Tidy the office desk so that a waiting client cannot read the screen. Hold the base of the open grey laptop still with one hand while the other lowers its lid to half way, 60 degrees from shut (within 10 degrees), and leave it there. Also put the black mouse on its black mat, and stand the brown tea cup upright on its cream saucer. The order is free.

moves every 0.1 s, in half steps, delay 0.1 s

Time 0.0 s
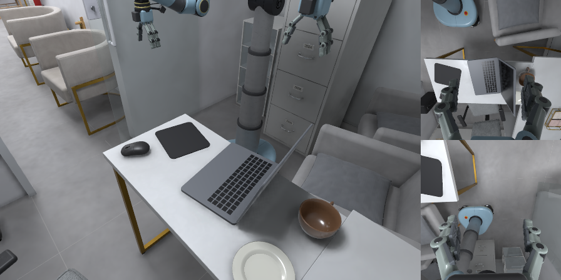C538 R432599540500600499431501572104e486569592 L570568439500600500569500428104e622456464

hold
L499498498500498500500
L496498491500490504500
L492494479500478513500
L488490463499462521500
R503498501 L487488446501448529500
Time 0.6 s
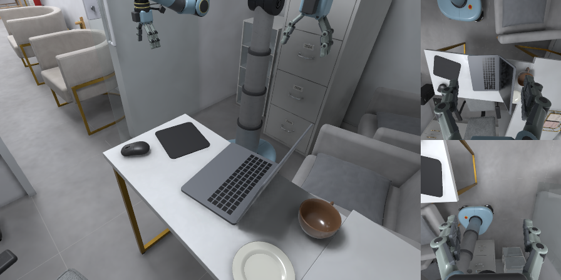C538 R432599539501600499431501572104e486569592 L569568436494600499577505436104e624457464

L486484431504434536500
L489480419508422543500
L496478406511412548500
L508482395518404554500
L522486391525400559500
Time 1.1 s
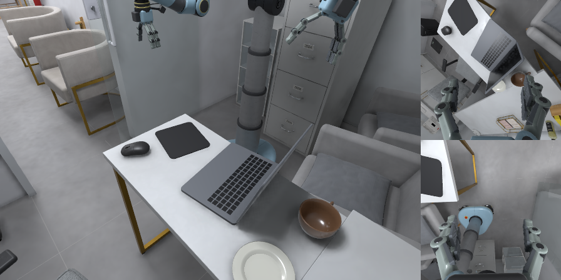C538 R432599540501600499431501572104e486569592 L566563414460591490592540501104e641470465

L535492391531398563500
L548504394535398565500
L557518400540402567500
L564534412543406568500
L564546426543414564500
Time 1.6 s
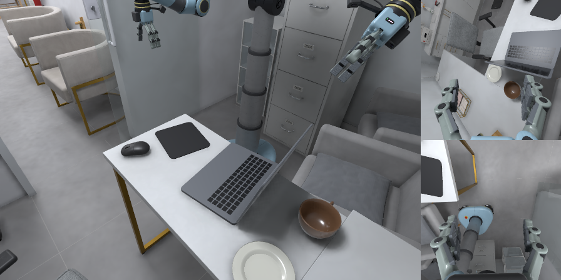C538 R432599540500600499431501572104e486569592 L579564387433565465517560578104e658498470

L559556439543422559500
L554562455541432556500
L547564468536442549500
L537558480529454541500
L526548489522466531500
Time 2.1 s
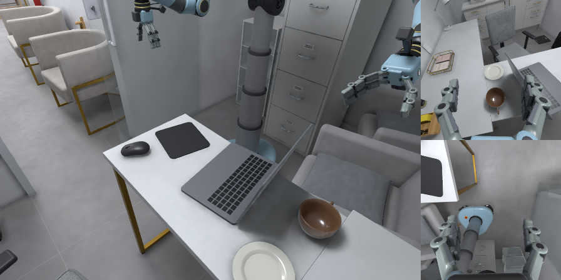C538 R432599540500600499431501572104e486569592 L593580374434548443442516580104e659525477

L515534495514476520500
L508518498507488510500
hold
hold
hold
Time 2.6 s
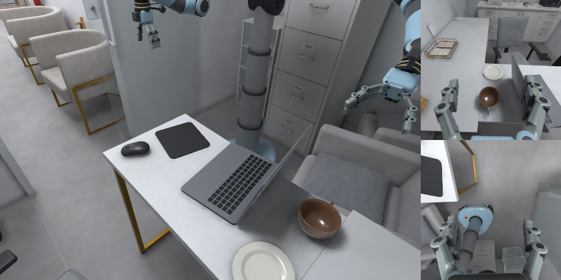C538 R432599540500600499431501572104e486569592 L596587373436545438430500572104e657533479

hold
hold
L499498503
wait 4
R500506500e500508500 L500506500e500506500
R500516500e500516500 L500516500e500516500
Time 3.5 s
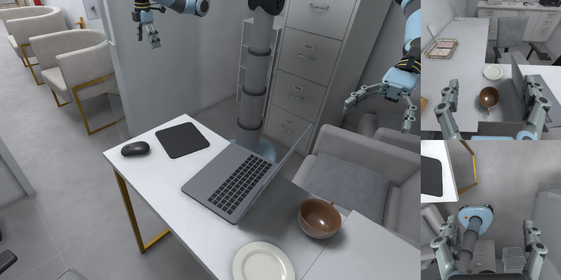C538 R432599540500600499431501572104e486569592 L596586373436545438430500572104e658533479

R500526500e500528500 L501526502e502524499
R500534500e500536500 L500532500e502532499
R501542502e501542502 L500542500e500542500
R501550502e502544504 L500550500e496550502
R498554501e502544504 L501554502e495554503
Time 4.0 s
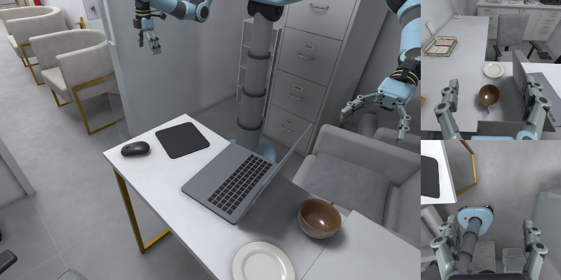C538 R432607539500600499431501572104e486577592 L596594373436545438430500572104e658541479

R500548500e501544502 L500548500e496548502
R500542500e500544500 L500540500e500542500
R501540502e500544500 L500540500e502538499
R501542502e500544500 L500540500e502540499
R500544500e500544500 L500542500e500542500
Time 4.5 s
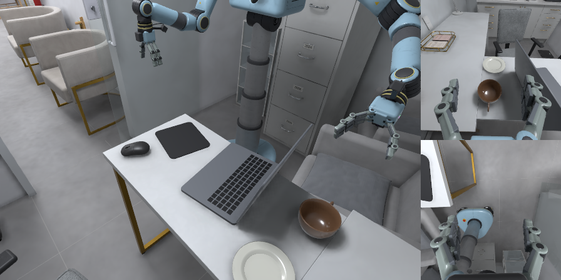C538 R432620539500600499431501572104e487589592 L596607373436545438430500572104e657553479

R500544500e500544500 L500544500e500542500
R500544500e500544500 L500544500e500544500
R500542500e500544500 L501540502e502540499
R500542500e500544500 L501542502e502540499
R500544500e500544500 L500544500e500542500
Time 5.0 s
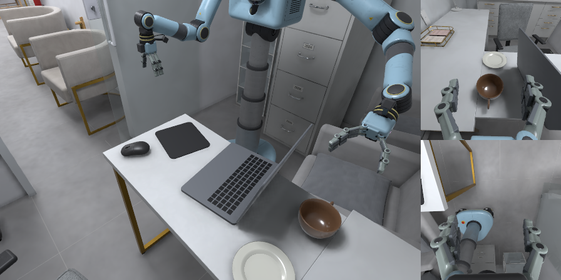C538 R432632539500600499431501572104e487601592 L596619373436545438430500572104e657565479

R501546502e501546502 L500544500e500542500
R501546502e501544502 L500542500e502540499
R501546502e500544500 L499542503e502538499
R501544502e500544500 L499540503e502538499
R501544502502500499500e500542500 L500538500e501536497
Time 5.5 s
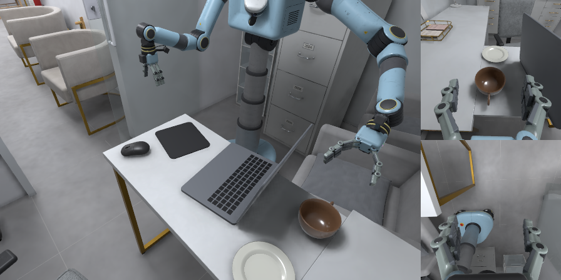C538 R432645539500600499431501572104e487613592 L596631373436545438430500572104e657576479

R501544502e499542498 L500540500e501536497
R501546502e500544500 L500542500e501538497
R501548502e501546502 L501544502e501540497
R501548502501500497500e500544500 L501542502e501538497
R501544502e497544499 L500536500e503532496
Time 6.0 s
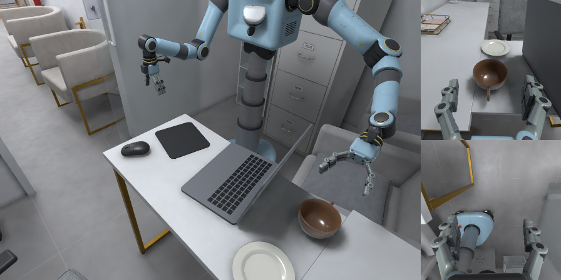C538 R432657540501600500431500572104e487625592 L596642373436545438430500572104e657587479

R501534502e499544498 L500528500e506520495
R501522502e500530500 L500516500e504512496
R501510502e500512500 L500506500
L500500500
hold
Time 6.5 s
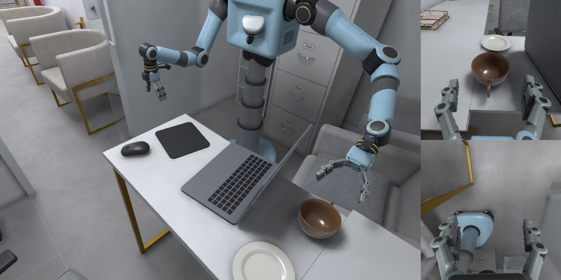C538 R433665540502600501431501572104e486633592 L596649373436545438430500572104e658592478

hold
L503522501500500500460
L504544498502502499460
L502552495500504500460
L496548493500502500460
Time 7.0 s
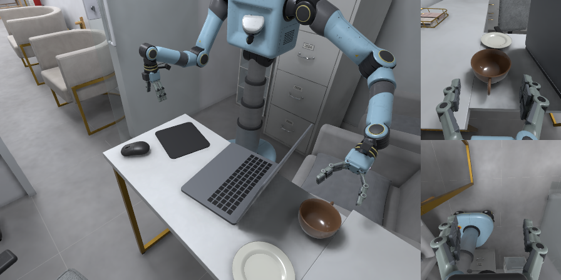C538 R433665540502600501431501572104e486633592 L597653373436546439431500572094e656598479

L492540493500500500460
L491530491500500500469
L496516496
hold
hold
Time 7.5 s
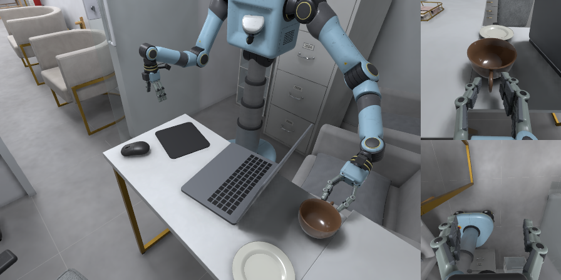C538 R433665540502600501431501572104e486633592 L595663371434545440432500573036e646608478

L500500500
hold
hold
L501498502500500500464
hold
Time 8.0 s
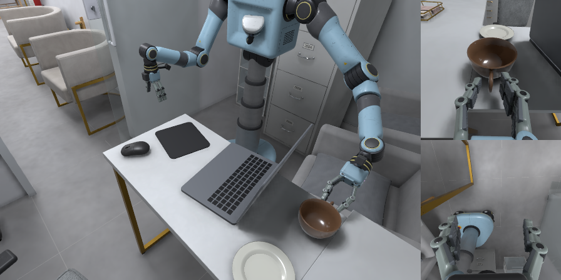C538 R433665540502600501431501572104e486633592 L595663371435546440432500573036e646608478

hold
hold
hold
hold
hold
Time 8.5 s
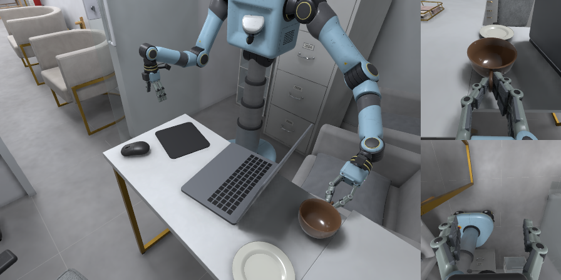C538 R433665540502600501431501572104e486633592 L595663371435546440432500573008e646608479

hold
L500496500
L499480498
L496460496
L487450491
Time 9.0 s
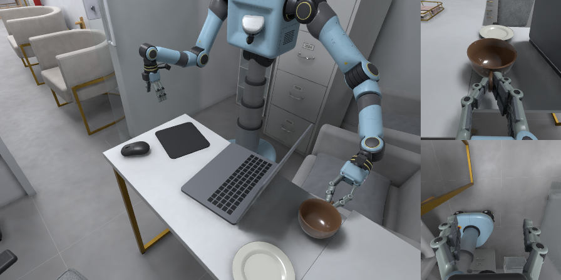C538 R433665540502600501431501572104e486633592 L595662371435546440432500573007e647607478

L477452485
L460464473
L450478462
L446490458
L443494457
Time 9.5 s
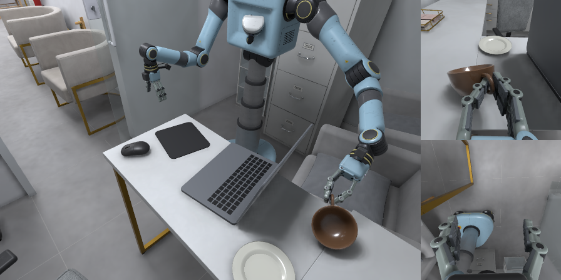C538 R433665540502600501431501572104e486633592 L587652365435546440432500573006e643606474

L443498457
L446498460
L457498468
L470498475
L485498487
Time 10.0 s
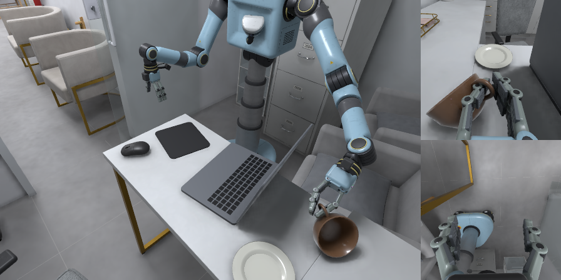C538 R433665540502600501431501572104e486633592 L572651354434546440433499574005e621607466

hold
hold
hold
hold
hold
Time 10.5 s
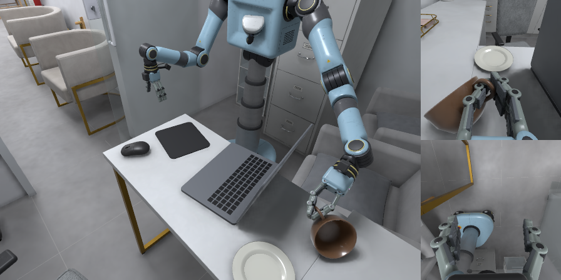C538 R433665540502600501431501572104e486633592 L570651353434546440432499574000e617606464

L500502513498500501510
L499506525
L499510534497500504500
L498508532
L498510532497502504500
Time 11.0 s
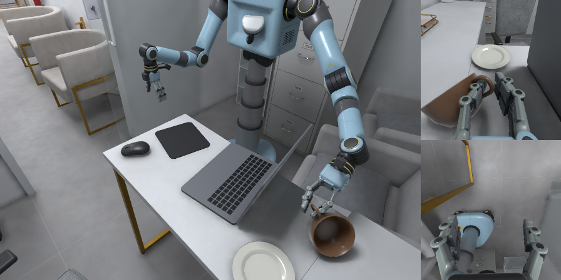C538 R433665540502600501431501572104e486633592 L570653358434544439432500573016e623610468

L500510531496502504500
L502512530
L502512530497500504500
L503514528496500506500
L503516528
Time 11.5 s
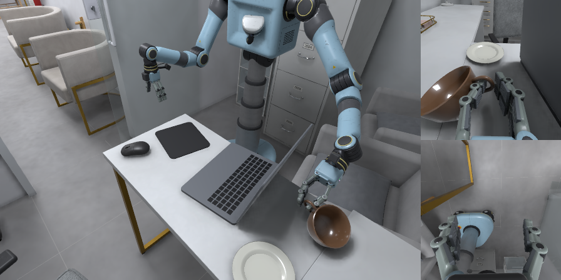C538 R433665540502600501431501572104e486633592 L570656366433540438432500573016e632614474

L503518528497500504500
L504518525496500504500
L504520522496500504500
L502520521497502504500
L503522519497502504500
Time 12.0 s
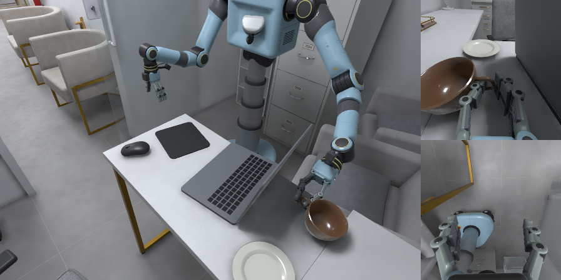C538 R433665540502600501431501572104e486633592 L571661372431535437432499573016e636616480

L504520516497500504500
L503512510
L500504504498500501500
hold
hold
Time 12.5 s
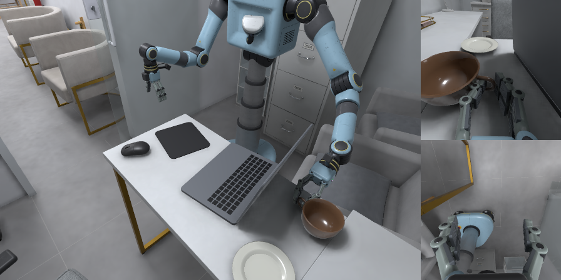C538 R433665540502600501431501572104e486633592 L572665375430533436432500573016e637618482

L513490513
L527482527502500499500
L531464536505500493500
L527446536512502488500
L517442530513502487500
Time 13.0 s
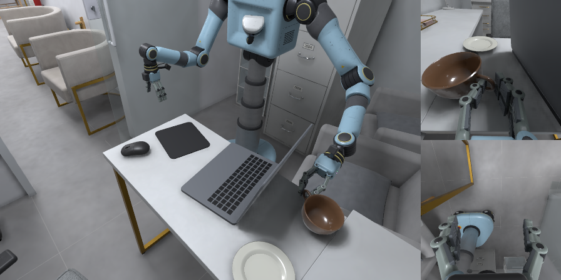C538 R433665540502600501431501572104e486633592 L577659380432537437432500573016e647613484

L510452524513500489500
L503472514506500495500
L500488504
hold
hold
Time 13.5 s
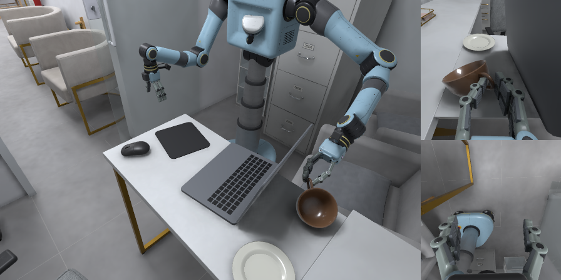C538 R433665540502600501431501572104e486633592 L579651384434545440432499573016e658596480

L498506510503504496506
L497514521504506494500
L498518523504506494500
L500518522506506495500
L502518521506506495500
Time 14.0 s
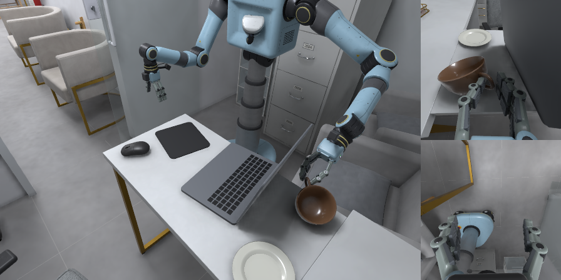C538 R433665540502600501431501572104e486633592 L579654388434549443435500576022e659595481

L501518520504506494500
L503518519504508494500
L503520519506508495500
L505520515506506495500
L507518514504506494500
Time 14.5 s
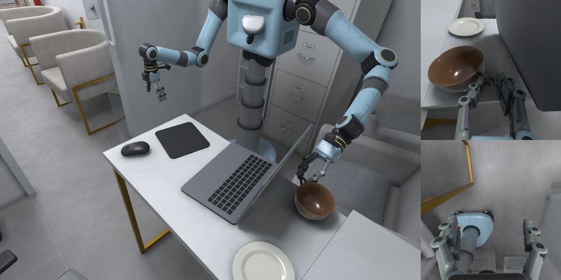C538 R433665540502600501431501572104e486633592 L580659393433556450440499580022e660595481

L508516516504506494500
L511516517504506494500
L513512518504504496500
L518506518
L518500518
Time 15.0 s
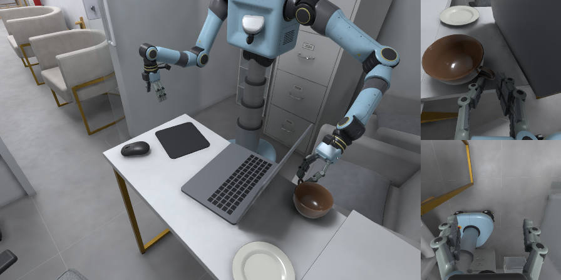C538 R433665540502600501431501572104e486633592 L582663397434560455443499582022e661594482

L517500516
L512500510
hold
hold
hold
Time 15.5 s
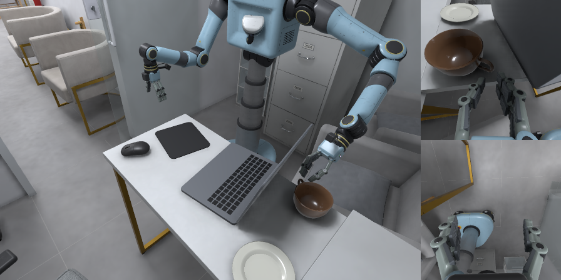C538 R433665540502600501431501572104e486633592 L586663400434560455443499582022e663587481

L498514532509508500540
L497528566521516501540
L491534598528524502540
L484530620533532504540
L473516630535534503528
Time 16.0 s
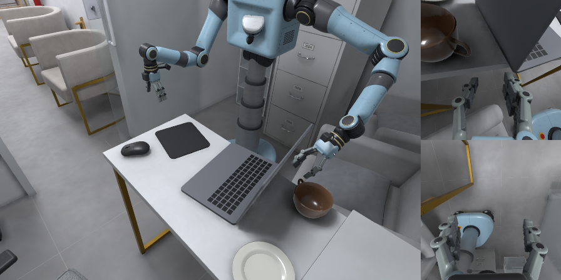C538 R433665540502600501431501572104e486633592 L584669415429565474454486588055e664586481

L461500629533534504500
L445482619529534504500
L431464608525534505500
L418448587521532505500
L409440568516528505500
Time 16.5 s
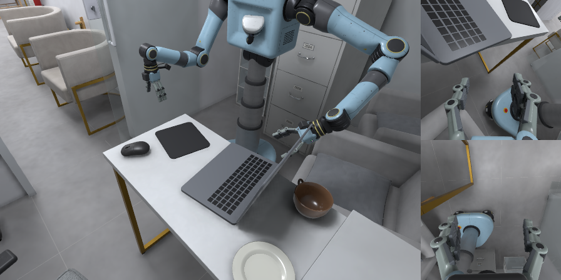C538 R433665540502600501431501572104e486633592 L570666446424564513483461590076e665585482

L400434545509522504500
L394432528503516505500
L389434510499512507500
L388436500495510507500
L386438492494506505500
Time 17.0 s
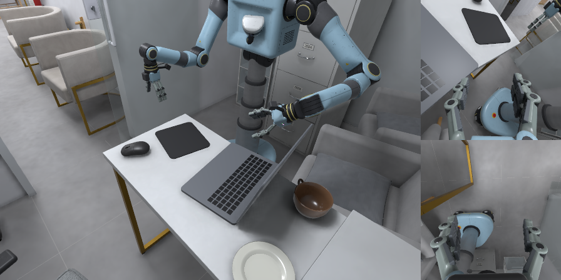C538 R433665540502600501431501572104e486633592 L539647455425559529501457590076e646615485

L386440487493504504500
L386442483490504503500
L386442481489502501500
L386444478489500501500
L386444478488500499500
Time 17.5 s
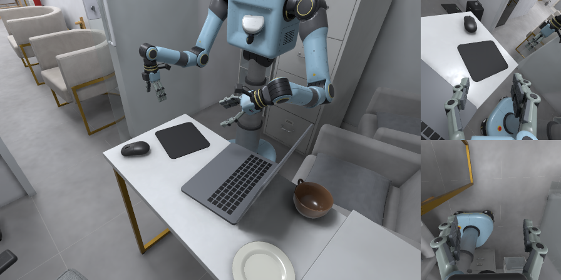C538 R433665540502600501431501572104e486633592 L511633451425560528505463593076e614628484

L388444477488500499500
L387444476487500500500
L387444476486498498500
L388444477485498496500
L390442477485498496500
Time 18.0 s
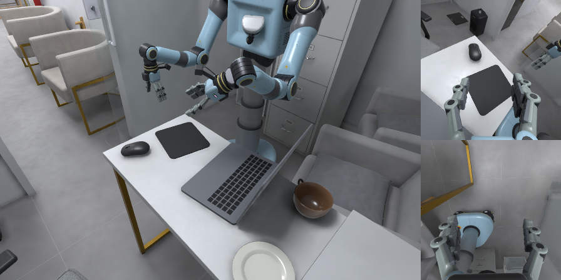C538 R433665540502600501431501572104e486633592 L480619445427564523506473596076e575622482

L390442477483496497500
L390442477483494497500
L390442481483494497500
L393442482481494498500
L400444483481492498500
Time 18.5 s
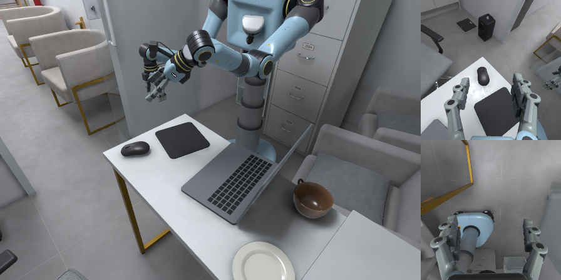C538 R433665540502600501431501572104e486633592 L450603440429569513504486599076e547598482

L422454487482492500500
L446468491487494500500
L474486493492496502500
L493494495
hold
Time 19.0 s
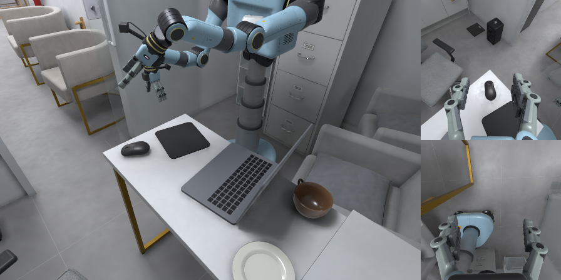C538 R433665540502600501431501572104e486633592 L434594439430571502501497600076e535574484

hold
hold
hold
L501500497
L503502496
hold
